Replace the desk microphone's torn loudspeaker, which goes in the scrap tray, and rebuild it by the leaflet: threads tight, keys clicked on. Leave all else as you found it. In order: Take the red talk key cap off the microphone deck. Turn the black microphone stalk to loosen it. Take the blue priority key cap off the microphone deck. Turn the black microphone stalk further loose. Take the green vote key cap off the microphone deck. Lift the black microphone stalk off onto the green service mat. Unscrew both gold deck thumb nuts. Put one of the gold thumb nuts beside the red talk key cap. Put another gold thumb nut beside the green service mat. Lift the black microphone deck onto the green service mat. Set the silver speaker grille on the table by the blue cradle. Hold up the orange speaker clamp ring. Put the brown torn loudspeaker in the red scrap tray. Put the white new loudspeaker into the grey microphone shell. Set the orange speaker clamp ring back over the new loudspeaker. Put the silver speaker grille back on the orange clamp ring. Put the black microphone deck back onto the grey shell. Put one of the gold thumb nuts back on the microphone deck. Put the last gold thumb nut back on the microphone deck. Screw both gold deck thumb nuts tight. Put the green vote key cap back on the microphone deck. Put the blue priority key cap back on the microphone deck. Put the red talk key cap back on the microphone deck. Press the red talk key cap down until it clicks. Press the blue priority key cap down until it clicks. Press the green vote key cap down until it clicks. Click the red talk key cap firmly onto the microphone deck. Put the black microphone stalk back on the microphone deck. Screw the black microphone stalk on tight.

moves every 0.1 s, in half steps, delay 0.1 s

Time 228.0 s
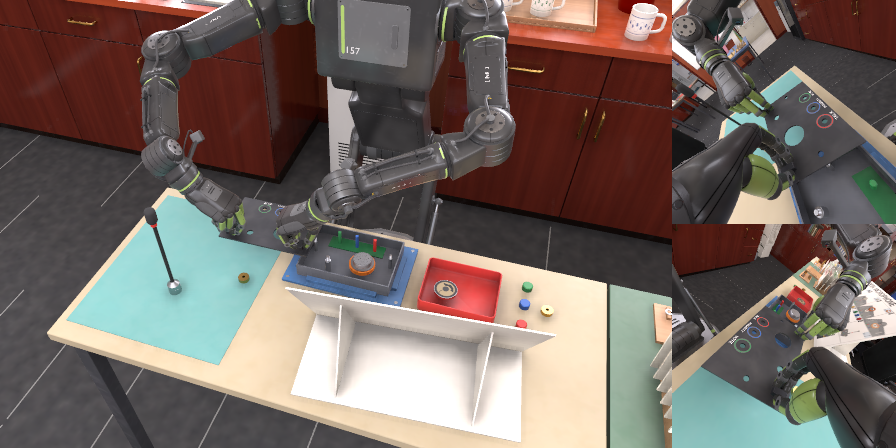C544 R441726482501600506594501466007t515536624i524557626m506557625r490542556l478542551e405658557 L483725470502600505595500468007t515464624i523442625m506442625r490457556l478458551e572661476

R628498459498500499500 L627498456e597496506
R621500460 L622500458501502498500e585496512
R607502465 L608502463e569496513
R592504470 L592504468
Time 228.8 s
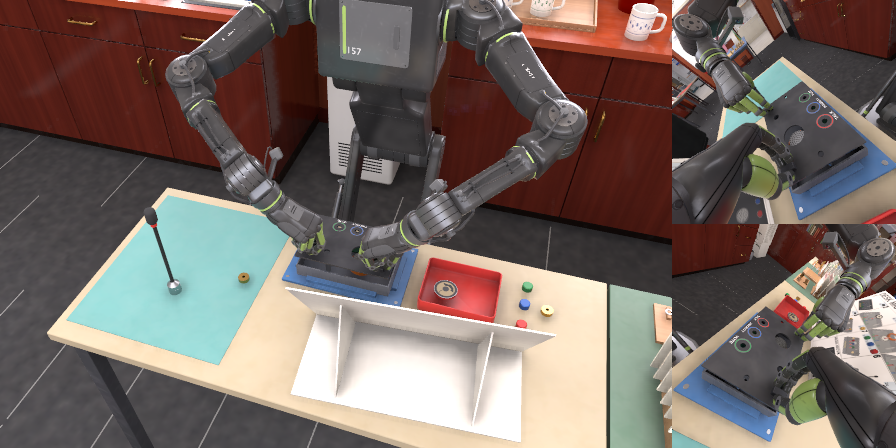C544 R482727468501600505594501467007t515536624i524557626m506557625r490542556l478542551e421662535 L523726455502600506594500467007t515464624i523442625m506442625r490457556l478458551e605660480

hold
hold
hold
hold
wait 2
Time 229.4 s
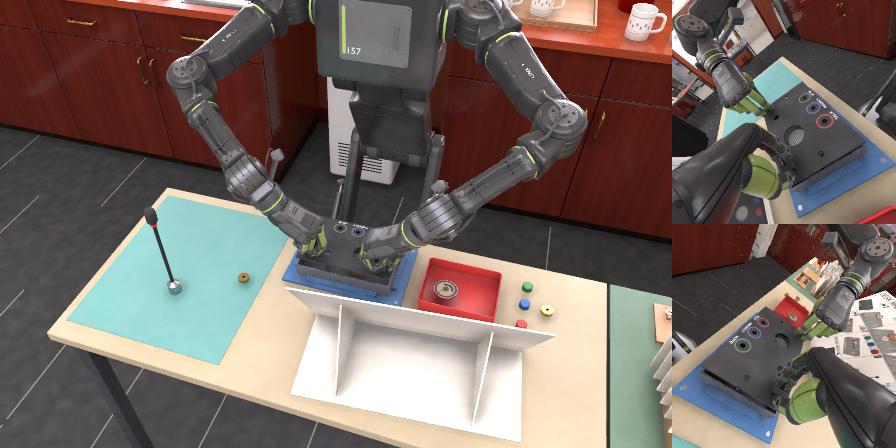C544 R482727468502600505594500466007t515536624i524557626m506557625r490542556l478542551e422662534 L523727455502600506594500467007t515464624i523442625m506442625r490457556l478458551e605661480

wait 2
R498498504
R496498505t503519493i497487495m500492497r500501500 L498498504
hold
L498498504
hold
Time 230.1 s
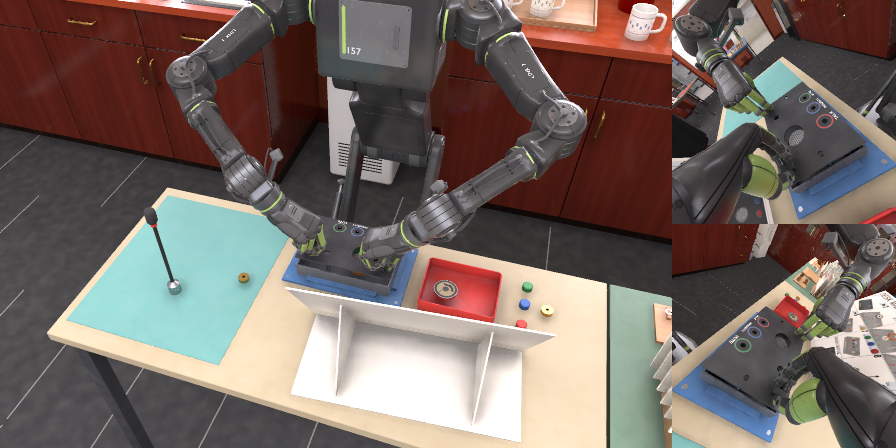C544 R481727468502600505594500466007t516536624i524557626m507557625r490543556l478542551e422662534 L522727455502600506594501467006t515464624i523442625m506442625r490457556l478458551e605661480

hold
R500502500 L502502501501500498500
R500508500 L502506501503498499500
R500510500502500501500 L502510501
R499508502 L501508503
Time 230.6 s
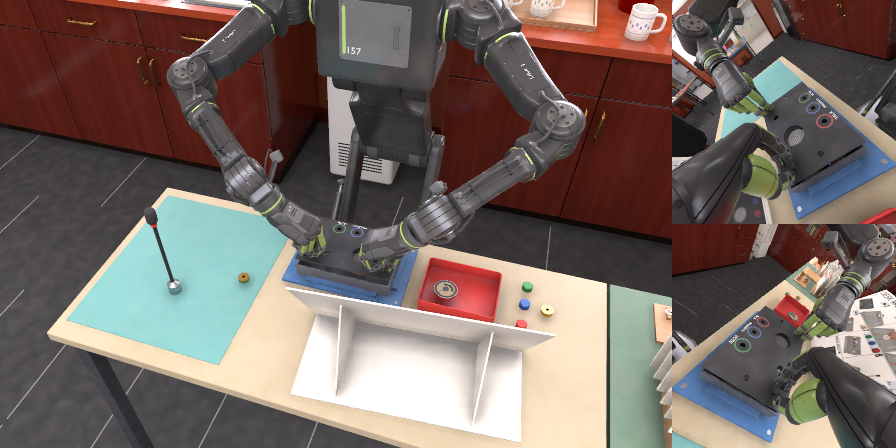C544 R481729468502600505594500466007t516536624i524557626m507557625r490543556l478542551e422663534 L522728455502600507594500467006t515464624i523442625m506442625r490457556l478458551e604661480

L501504503
R498500504 L499502502
R499500502
R502500501 L502500501
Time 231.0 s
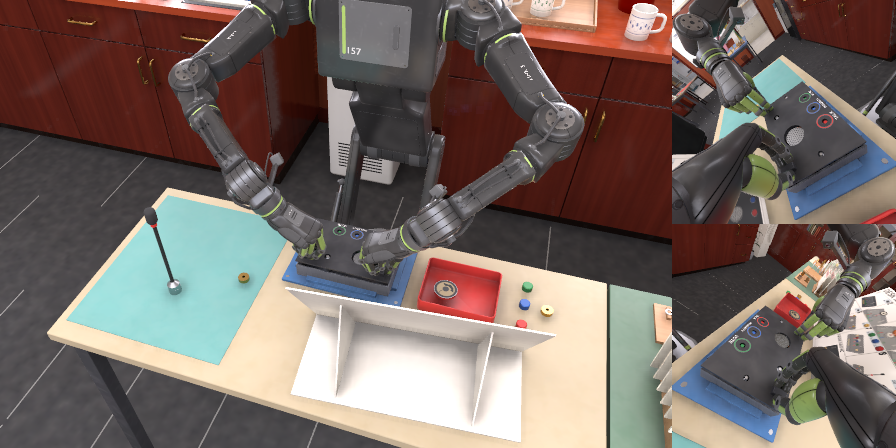C544 R481730467501600506594501466007t516536624i524557626m507557625r490543556l478542551e423664534 L522729455502600507595501467006t515464624i523442625m506442625r490457556l478458551e604662480

R503500504
L503500504
R500502504 L500500504
R498504504 L498502504
